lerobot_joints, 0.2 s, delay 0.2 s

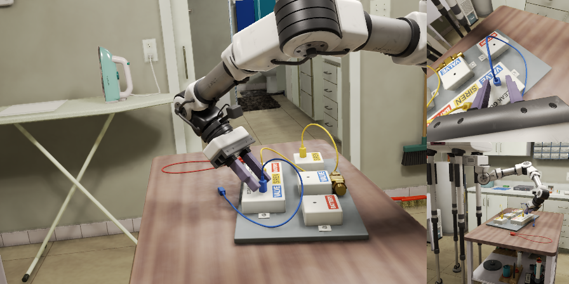R joints -28 106 117 96 60 105 -20, 630 -32 69, -54 45 -71, 64 77 0, 33. Torso joints 560. Base. Camera 762 861 420, -5 -96 -27, -99 8 -9
{"j1.pos": -27.7, "j2.pos": 105.8, "j3.pos": 116.8, "j4.pos": 96.5, "j5.pos": 60.2, "j6.pos": 104.6, "j7.pos": -19.6, "grip.pos": 30, "t1.pos": 559.5, "forward.pos": 0.0, "left.pos": 0.0, "turn_left.pos": 0.0}

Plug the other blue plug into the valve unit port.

{"j1.pos": -26.8, "j2.pos": 106.2, "j3.pos": 115.8, "j4.pos": 94.7, "j5.pos": 59.6, "j6.pos": 105.2, "j7.pos": -18.9, "grip.pos": 30, "t1.pos": 559.5, "forward.pos": 0.0, "left.pos": -0.1, "turn_left.pos": 0.0}
